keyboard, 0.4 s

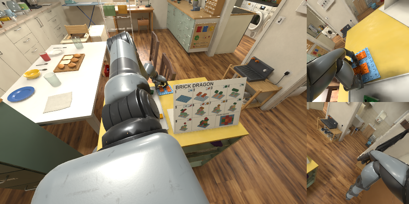R 547 191 75, 0 100 0, 95 0 33, 96, tips 17 -13 122, 29 106 123, 6 107 125, -18 107 121. L 62 627 693, -2 100 -1, -90 -2 -44, 14, tips 17 -24 108, 26 -65 109, 6 -45 63, -14 -42 56. Base. Head 71 49. Camera 1511, 0 75 66, 100 0 0

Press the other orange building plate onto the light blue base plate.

L> f1 s2 x14
